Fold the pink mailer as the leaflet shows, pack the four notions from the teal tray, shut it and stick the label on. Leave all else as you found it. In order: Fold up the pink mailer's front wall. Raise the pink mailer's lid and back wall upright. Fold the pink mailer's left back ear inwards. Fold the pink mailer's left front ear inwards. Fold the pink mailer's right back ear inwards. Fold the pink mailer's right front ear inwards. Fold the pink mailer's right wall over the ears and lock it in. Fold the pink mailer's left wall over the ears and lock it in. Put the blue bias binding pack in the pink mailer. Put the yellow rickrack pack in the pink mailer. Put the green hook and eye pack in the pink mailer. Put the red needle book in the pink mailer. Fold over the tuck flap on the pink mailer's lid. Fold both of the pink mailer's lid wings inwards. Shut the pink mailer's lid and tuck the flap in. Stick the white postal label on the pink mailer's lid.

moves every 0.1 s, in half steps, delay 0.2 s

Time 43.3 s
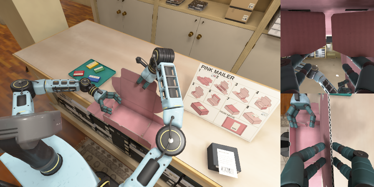C548 R513636391470591528556493583015t519486630i519517630m481517630r481486630e532619306 L473677385583523448553499585070t518544631i519457631m481457631r481542631e357651388

R502500498t500499500i500499500
R507494484
R515484469
R532478451
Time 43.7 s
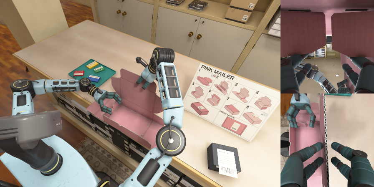C548 R513636390470591528556493583015t519484631i519516631m481516631r481484631e533619306 L473677385583523448553499585070t518543631i519457631m481457631r481542631e357651388

R550476440
R579476429
R601478422498502502500t500503500i500497500m500497500r500503500
R605488430494516508500t500506498i500490497m500491497r500509497
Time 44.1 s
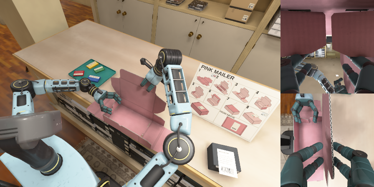C548 R521631380470591528556493583016t519484631i519516631m481516631r481484631e539618298 L472677385583523448553499585069t519543631i519457631m481457631r481542631e357651388

R594498443487532518500t500503500i500497500m500498500r500503500
R581510461481550525500t500508497i500487495m500487495r500513495e515502473 Lt501502500
R575520473477560531500t500498501i500502501m500502501r500498501
R571530483477566535500t500498501i500504501
